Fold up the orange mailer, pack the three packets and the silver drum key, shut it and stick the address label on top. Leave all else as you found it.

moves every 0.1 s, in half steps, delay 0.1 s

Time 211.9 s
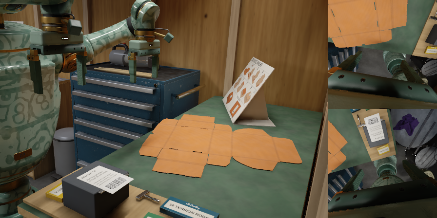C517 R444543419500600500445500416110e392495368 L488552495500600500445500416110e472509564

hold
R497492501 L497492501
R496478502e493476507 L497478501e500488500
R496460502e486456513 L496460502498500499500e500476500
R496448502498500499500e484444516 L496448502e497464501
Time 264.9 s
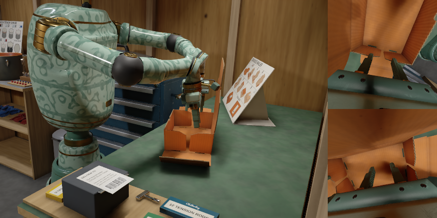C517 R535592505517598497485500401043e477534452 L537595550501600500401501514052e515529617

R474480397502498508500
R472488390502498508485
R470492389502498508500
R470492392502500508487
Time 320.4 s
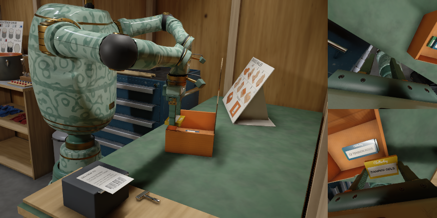C517 R518587497499600500479499402082e481522439 L525581584501600500483500401044e503504648

R572500575
R547500547502498497500
R519498515
hold
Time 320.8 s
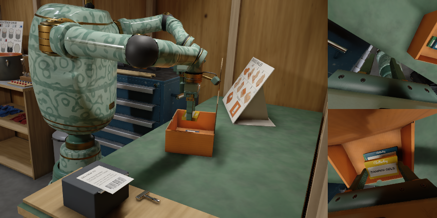C517 R530587510500600500482500402082e488523451 L525581584501600500483500401044e503504649

hold
hold
hold
R500534500
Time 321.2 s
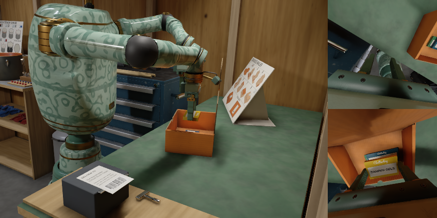C517 R530587510500600500482500402082e488523450 L525581584501600500483500401044e503504649

R501568503
R499580504
R501570503
R499554502
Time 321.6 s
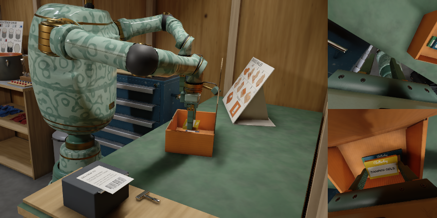C517 R530600510500600500482500402082e488532453 L525581584501600500483500401044e503504649

R497534501500500500513
R497516501
R500504500
hold
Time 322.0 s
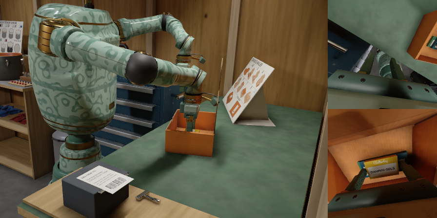C517 R530606511500600500482500402095e488535453 L525581584501600500483500401044e503504649

hold
hold
R500456500
R498414499
R495398489
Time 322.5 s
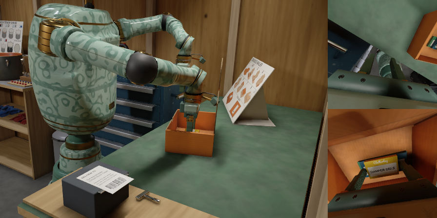C517 R530601510500600500482500402095e488530452 L525581584501600500483500401044e503504649

R489408473500502500492
R481444443500506500500
R472478415499508502487
R467498400499508502500
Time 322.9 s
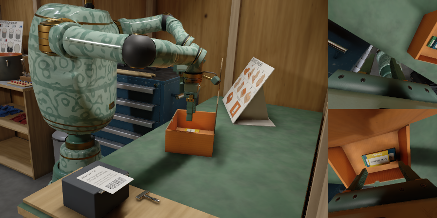C517 R528586502501600500479500402081e483521441 L525581584501600500483500401044e503504649

R466502398500508500493
R465504400502508501500e432510426
R466504398501508503494
R467504397499508502500
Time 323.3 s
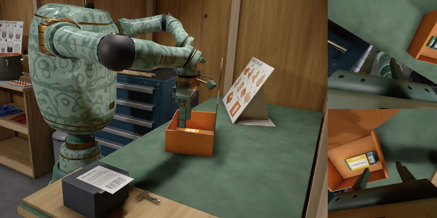C517 R521586481501600501474501404068e469522426 L525581584501600500483500401044e503504649

R467504397499510502493
R467504400499510502500
R467504400499508502493
R466502401498508499500
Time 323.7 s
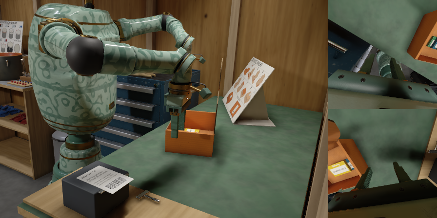C517 R514587457500600500467500406054e454523416 L525581584501600500483500401044e503504649

R467502400498508499494
R467504400500508500500
R467504400499510502493
R467502400499510502500
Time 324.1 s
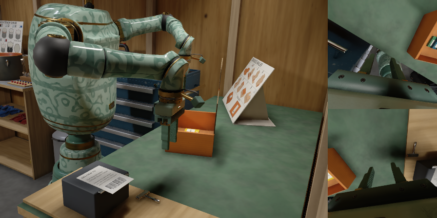C517 R508588438500600501462501408041e439523410 L525581584501600500483500401044e503504649

R466502401500508500493
R466504398500508500500
R468504405498508499500
R481502440498506499500
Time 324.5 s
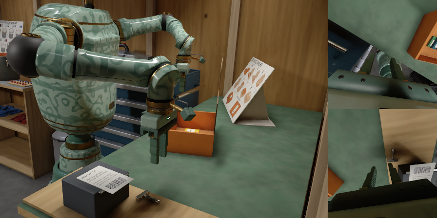C517 R501589417500600501456501410034e429522408 L525581584501600500483500401044e503504649

R493500478
hold
hold
hold
